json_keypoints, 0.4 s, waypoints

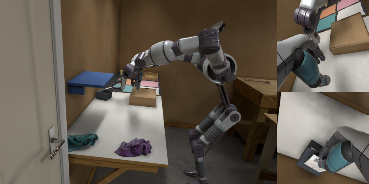R 931 8 964, 91 -18 -37, -36 8 -93, 0, tips 22 47 153, 30 65 154, 6 63 154. L 695 280 1080, 1 -1 -100, -42 91 -1, 49, tips 21 -23 154, 30 -93 154, 6 -92 155. Base. Camera 603 1715 1509, 5 -95 -32, -99 -7 7
{"right": {"points": [821.9, 29.8, 1008.0, 934.8, 6.9, 972.8, 927.6, 8.5, 954.3], "thumb": [21.9, 47.2, 152.5], "index": [30.0, 64.6, 153.8], "middle": [6.1, 63.4, 153.9]}, "left": {"points": [693.7, 281.0, 1199.6, 680.1, 310.7, 1079.2, 709.2, 248.7, 1080.1], "thumb": [21.1, -23.2, 153.6], "index": [29.7, -92.6, 154.5], "middle": [6.2, -91.8, 154.5]}, "base": [0.0, 0.0, 0.000]}

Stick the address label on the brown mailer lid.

{"right": {"points": [821.3, 29.6, 1011.5, 934.1, 6.6, 976.2, 926.8, 8.2, 957.6], "thumb": [22.5, 54.4, 150.4], "index": [29.8, 61.3, 152.5], "middle": [6.5, 61.3, 153.1]}, "left": {"points": [694.3, 280.3, 1199.1, 680.9, 309.3, 1078.7, 709.1, 249.0, 1079.4], "thumb": [21.1, -25.2, 153.6], "index": [29.0, -91.7, 154.5], "middle": [6.3, -91.0, 154.5]}, "base": [-0.3, -0.3, 0.000]}
